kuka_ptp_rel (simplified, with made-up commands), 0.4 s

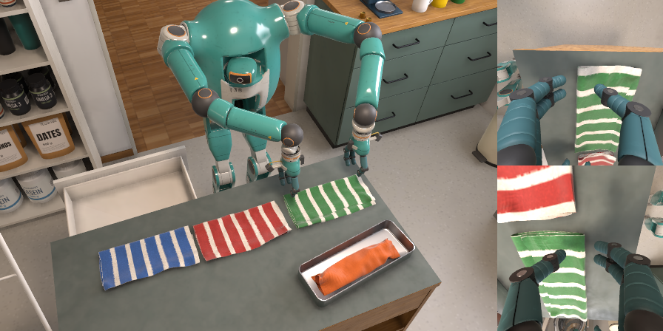R joints 93 19 -72 50 82 -84 -130, 585 -3 917, 8 1 -100, -100 1 -8, 42, tips 0 -30 145, 12 29 147, -12 29 147. L joints 103 53 -108 72 -70 63 33, 584 249 919, 8 0 -100, 100 -1 8, 42, tips 0 30 145, 12 -29 147, -12 -29 147. Torso joints 481. Base. Camera 1416 -439 2101, -62 22 -76, 34 94 -1

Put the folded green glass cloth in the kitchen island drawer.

R: PTP_REL {A1 -0.56, A2 -3.82, A3 0.28, A4 -8.14, A5 0.42, A6 0.83, A7 -4.69}
R: GRIP(41.9)
L: PTP_REL {A1 -2.72, A2 -3.21, A3 0.80, A4 -6.06, A5 1.38, A6 0.88, A7 -3.27}
L: GRIP(42.0)
